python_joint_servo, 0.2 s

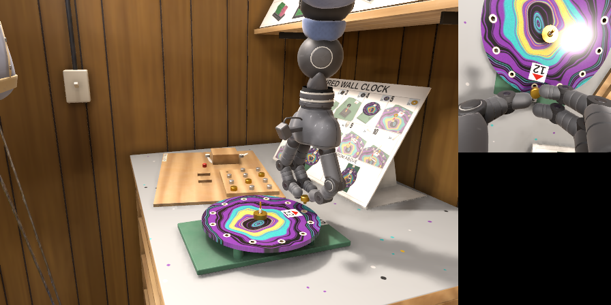R joints 95 41 -116 105 -65 -2 51, 723 -237 69, 0 3 -100, -20 98 3, 5, tips 0 -16 159, 15 16 161, -15 8 158. Torso joints 772. Camera 385 -804 337, 29 92 -27, 95 -30 0
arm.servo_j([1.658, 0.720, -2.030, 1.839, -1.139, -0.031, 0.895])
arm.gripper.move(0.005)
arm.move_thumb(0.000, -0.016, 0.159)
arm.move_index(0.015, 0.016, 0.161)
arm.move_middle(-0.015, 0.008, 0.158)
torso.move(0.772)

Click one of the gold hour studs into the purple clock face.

arm.servo_j([1.642, 0.718, -2.032, 1.831, -1.129, -0.042, 0.889])
arm.gripper.move(0.000)
arm.move_thumb(0.000, -0.013, 0.157)
arm.move_index(0.015, 0.011, 0.159)
